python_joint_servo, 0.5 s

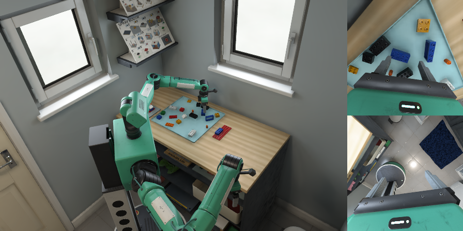R joints 133 71 -115 120 -70 98 -133, 447 -366 272, 0 0 -100, 0 -100 0, 110. L joints 102 69 -114 81 97 -78 1, 593 564 69, 0 0 -100, -17 -98 1, 77. Torso joints 612. Base. Camera 123 -1094 1374, 11 78 -62, 98 -20 -8
right.servo_j([2.324, 1.244, -2.002, 2.100, -1.228, 1.704, -2.313])
right.gripper.move(0.110)
left.servo_j([1.774, 1.196, -1.992, 1.419, 1.686, -1.353, 0.020])
left.gripper.move(0.077)
torso.move(0.612)
base.move(0.000, 0.000, 0.000)

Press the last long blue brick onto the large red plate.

left.servo_j([1.741, 1.205, -1.984, 1.386, 1.678, -1.335, -0.178])
